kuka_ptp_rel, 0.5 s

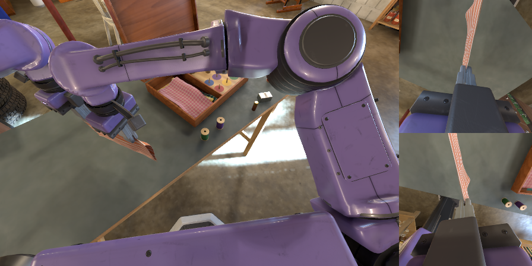R joints 124 -8 78 82 -24 -96 55, 372 149 203, 0 0 -100, 85 -53 0, 2. L joints 142 59 49 112 -31 -106 -46, 451 276 203, -1 -1 -100, -85 53 1, 2. Torso joints 680. Base. Camera 120 -9 582, 53 -6 -84, -12 -99 0

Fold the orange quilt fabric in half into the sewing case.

R: PTP_REL {A1 -0.92, A2 0.34, A3 -0.22, A4 -0.65, A5 -0.30, A6 -0.10, A7 -1.37}
R: GRIP(3.1)
L: PTP_REL {A1 -1.16, A2 -1.29, A3 0.14, A4 -1.51, A5 0.02, A6 0.51, A7 -0.78}
L: GRIP(3.1)
SET_base({forward 19.7, left -0.8, turn_left -3.29})
